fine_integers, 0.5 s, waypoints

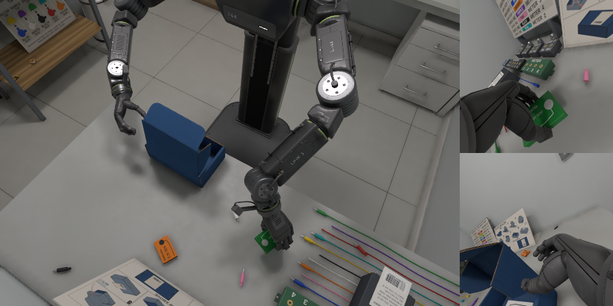R 569 -139 943, 6 96 -26, 100 -7 0, 44, tips 13 11 104, 17 68 106, 3 67 105, -10 67 102, -23 70 92. L 650 382 869, 0 0 -100, -39 -92 0, 49, tips 13 -8 105, 18 -69 105, 4 -70 105, -10 -70 102, -23 -66 92. Base. Camera 921 375 1740, -44 -23 -86, -51 86 3
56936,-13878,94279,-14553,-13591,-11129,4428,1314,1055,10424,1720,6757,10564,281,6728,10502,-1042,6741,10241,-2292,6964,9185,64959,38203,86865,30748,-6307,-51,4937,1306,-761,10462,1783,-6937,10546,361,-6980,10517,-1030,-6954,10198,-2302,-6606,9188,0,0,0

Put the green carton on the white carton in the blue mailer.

56904,-13871,94294,-14552,-13589,-11132,4406,1302,1087,10422,1718,6751,10566,284,6744,10506,-1039,6759,10243,-2297,6972,9185,52833,24745,90352,27423,-12817,1082,3443,1365,-2944,10138,1746,-5661,10426,301,-6405,10420,-1084,-6552,10240,-2307,-6587,9190,-2,4,0
